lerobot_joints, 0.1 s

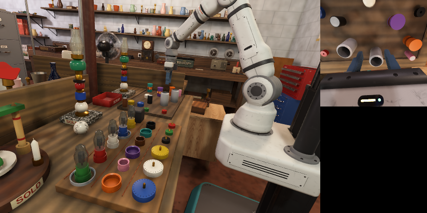R joints 24 26 103 0 52 -35, 535 -208 135, 0 1 -100, 19 -98 -1, 52. Torso joints 384. Camera 167 747 340, 37 -86 -35, -90 -42 9
{"j1.pos": 23.7, "j2.pos": 25.6, "j3.pos": 102.9, "j4.pos": 0.3, "j5.pos": 51.9, "j6.pos": -34.6, "grip.pos": 48, "t1.pos": 384.2}

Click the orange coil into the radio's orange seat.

{"j1.pos": 28.6, "j2.pos": 30.0, "j3.pos": 97.1, "j4.pos": -0.1, "j5.pos": 53.1, "j6.pos": -39.2, "grip.pos": 48, "t1.pos": 384.2}
